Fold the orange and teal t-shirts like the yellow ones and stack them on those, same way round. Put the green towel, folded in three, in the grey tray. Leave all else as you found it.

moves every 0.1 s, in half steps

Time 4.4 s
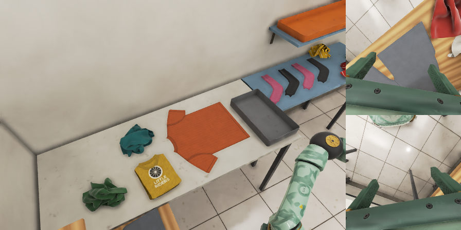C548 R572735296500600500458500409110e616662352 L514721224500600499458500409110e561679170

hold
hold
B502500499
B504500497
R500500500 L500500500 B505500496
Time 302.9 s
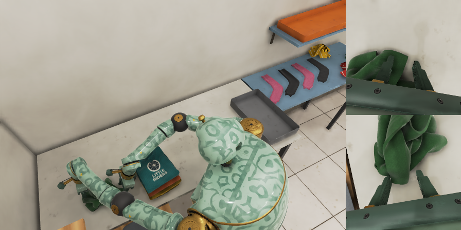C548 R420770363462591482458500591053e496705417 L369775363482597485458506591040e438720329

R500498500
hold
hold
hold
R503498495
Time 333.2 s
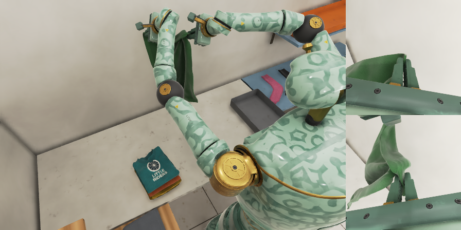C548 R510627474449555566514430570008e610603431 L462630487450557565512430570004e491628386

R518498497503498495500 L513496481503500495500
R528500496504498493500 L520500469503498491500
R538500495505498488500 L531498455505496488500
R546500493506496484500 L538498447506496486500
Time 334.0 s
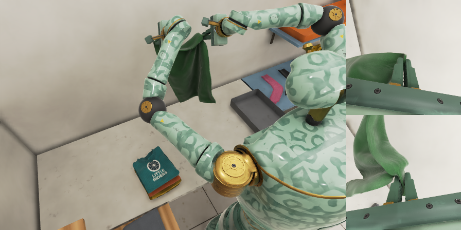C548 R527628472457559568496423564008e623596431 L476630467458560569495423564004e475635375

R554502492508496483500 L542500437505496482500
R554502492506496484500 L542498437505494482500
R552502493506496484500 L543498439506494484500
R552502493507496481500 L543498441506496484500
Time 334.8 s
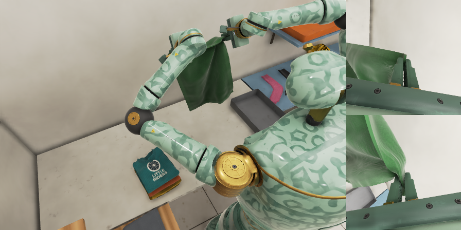C548 R547629470466561572475421556008e638591429 L491629445467561572475421556004e466634363

R510500499501500496500 L509500489
L503500495499500498500
L501498498
hold
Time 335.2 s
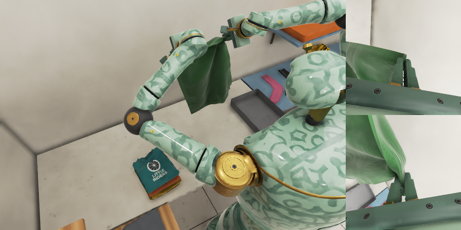C548 R548629470467562572474421556008e638590429 L492629444467562572474421556004e466633362

hold
hold
hold
hold
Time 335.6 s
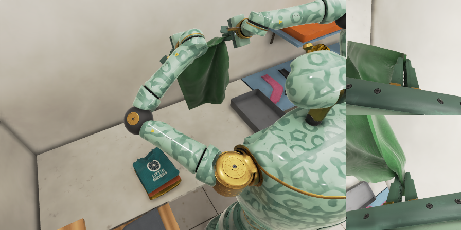C548 R548629470467562572474421556008e638590429 L492629444467562572474421556004e466633362

hold
hold
hold
hold
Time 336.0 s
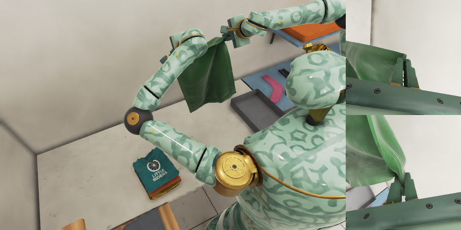C548 R548629470467562572474421556008e638590429 L492629444467562572474421556004e466633362

hold
hold
hold
hold
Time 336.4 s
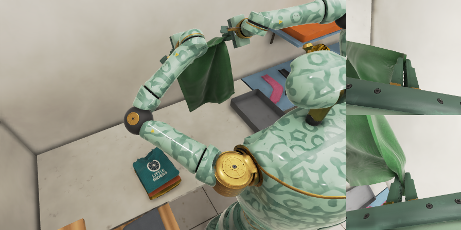C548 R548629470467562572474421556008e638590429 L492629444467562572474421556004e466633362

hold
hold
hold
hold
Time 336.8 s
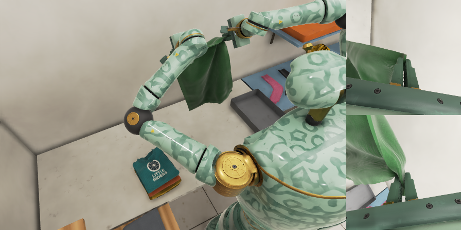C548 R548629470467562572474421556008e638590429 L492629444467562572474421556004e466633362

hold
hold
hold
hold
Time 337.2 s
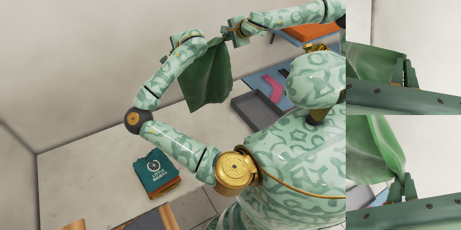C548 R548629470467562572474421556008e638590429 L492629444467562572474421556004e466633362

hold
hold
hold
hold
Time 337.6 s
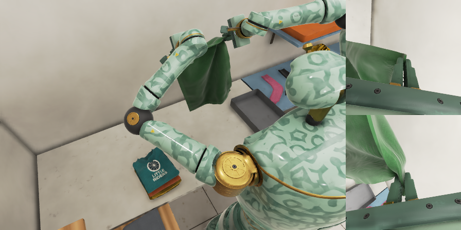C548 R548629470467562572474421556008e638590429 L492629444467562572474421556004e466633362

hold
hold
hold
hold
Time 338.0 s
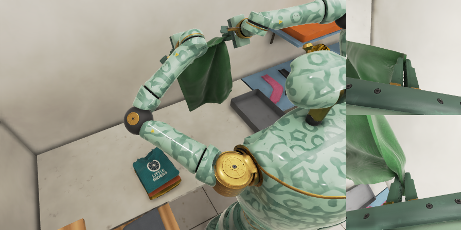C548 R548629470467562572474421556008e638590429 L492629444467562572474421556004e466633362

hold
hold
hold
hold
